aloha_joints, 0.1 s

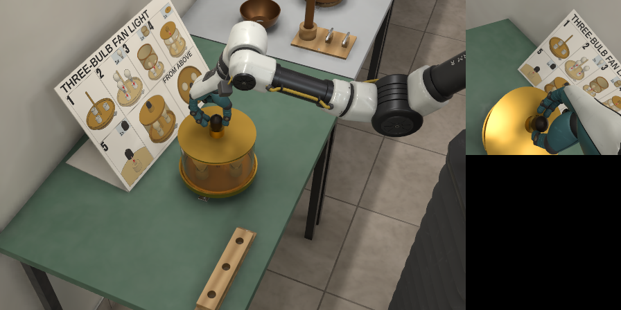R joints 30 12 81 4 -85 14, 558 -341 186, -17 4 -98, 94 -29 -17, 31, tips 15 23 124, 24 69 125, 6 69 125, -10 41 65, -22 39 59. Torso joints 439. Base. Camera 510 588 1115, 1 -66 -75, -100 0 -1
[0.530, 0.217, 1.410, 0.073, -1.485, 0.244, 0.32, 0.015, 0.023, 0.124, 0.024, 0.069, 0.125, 0.006, 0.069, 0.125, -0.010, 0.041, 0.065, -0.022, 0.039, 0.059, 0.439, 0.000, 0.000, 0.000]

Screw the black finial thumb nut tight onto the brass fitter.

[0.554, 0.300, 1.396, 0.389, -1.496, -0.256, 0.31, 0.015, 0.024, 0.124, 0.024, 0.069, 0.125, 0.007, 0.069, 0.125, -0.010, 0.041, 0.066, -0.021, 0.039, 0.059, 0.439, 0.000, 0.000, 0.000]
